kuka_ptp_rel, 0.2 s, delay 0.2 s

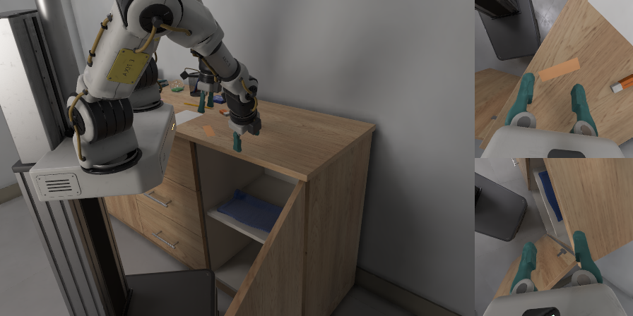R joints 44 38 68 131 -26 23 -94, 364 10 880, 6 45 -89, 73 59 35, 58. L joints -46 29 -81 142 30 47 96, 246 317 878, -19 2 -98, 41 91 -6, 58. Torso joints 597. Camera 316 -885 1278, 2 89 -45, 100 -5 -6

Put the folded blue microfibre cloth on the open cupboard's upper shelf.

END
